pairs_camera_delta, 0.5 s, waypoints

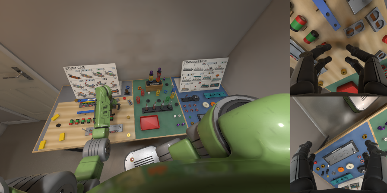R 517 194 608, 0 55 84, -90 -37 24, 126, tips 18 -74 147, 18 74 147, -18 74 147, -18 -74 147. L -252 115 795, 0 55 83, 53 -71 47, 35, tips 18 25 146, 18 -26 146, -18 -26 146, -18 26 146. Base. Camera 793, 0 -55 -84

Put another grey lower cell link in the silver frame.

R: position x=+0 y=+0 z=+0 rotation rx=+0.0 ry=+0.0 rz=+0.0 | L: position x=+100 y=-78 z=+60 rotation rx=+0.3 ry=+14.0 rz=+20.9 grip=+1 thumb thumb_x=+0 thumb_y=+1 thumb_z=+0 index index_x=+0 index_y=+0 index_z=+0 middle middle_x=+0 middle_y=+0 middle_z=+0 ring ring_x=+0 ring_y=+0 ring_z=+0 | base forward=+0 left=+0 turn_left=+0.0
